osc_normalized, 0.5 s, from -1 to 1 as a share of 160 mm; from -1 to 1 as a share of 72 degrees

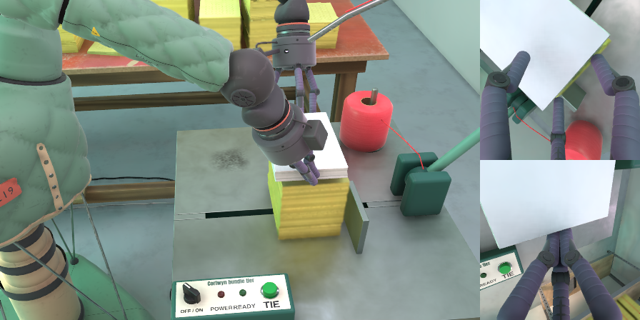R 643 283 181, 21 44 -87, 20 85 48, 2. L 523 408 191, 36 -36 -86, -92 -31 -25, 74. Camera 954 -261 705, -51 59 -62, 76 65 -1

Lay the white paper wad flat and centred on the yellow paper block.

[0.013, 0.028, -0.115, 0.000, 0.000, 0.000, 1.00, 0.013, 0.028, -0.119, 0.000, 0.000, 0.000, -0.44]
